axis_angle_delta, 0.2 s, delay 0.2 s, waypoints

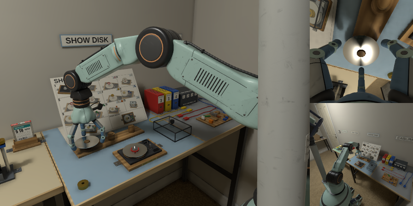R 571 266 49, 0 -1 -100, -99 11 0, 106, tips 0 -61 147, 53 30 147, -53 31 147. Base. Camera -146 457 464, 75 -56 -35, -60 -80 0

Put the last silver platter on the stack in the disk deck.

position: 0.0 0.0 -0.4; rotation: 0.80 0.34 -0.50 0.7; gripper: 9.7; thumb: 0.0 0.7 0.0; index: -0.5 -0.2 0.0; middle: 0.5 -0.3 0.0
base: 0.0 0.0 0.0
